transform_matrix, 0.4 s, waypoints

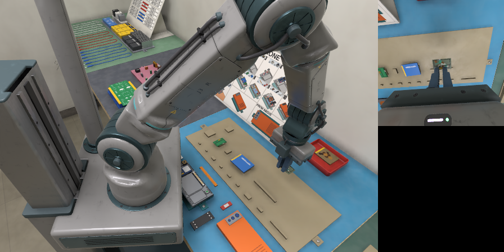R 480 75 912, -1 1 -100, 49 -87 -1, 8. Base. Camera 171 -396 1523, 4 74 -68, 100 -5 0
matrix: 0.873 0.488 -0.006 0.480 0.488 -0.873 0.008 0.075 -0.002 -0.010 -1.000 0.912; gripper: 0.008
base: 0.000 0.000 0.000

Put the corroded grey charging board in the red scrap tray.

matrix: 0.877 0.481 -0.005 0.624 0.481 -0.877 -0.002 0.151 -0.005 -0.001 -1.000 0.909; gripper: 0.000
